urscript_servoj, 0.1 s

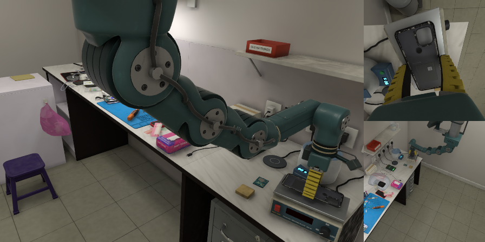R joints 4 48 -1 47 0 -95 74, 541 -97 102, -1 0 -100, -98 -22 1, 70. Torso joints 324. Base. Camera -188 -320 613, 60 68 -42, 76 -65 3
servoj([0.0653, 0.8410, -0.0093, 0.8146, -0.0030, -1.6522, 1.2842])
rq_move(62)
set_torso([0.324])
set_base([0.000, 0.000, 0.0000])

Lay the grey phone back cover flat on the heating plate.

servoj([0.0679, 0.8553, -0.0338, 0.7742, -0.0092, -1.5955, 1.2885])
rq_move(73)
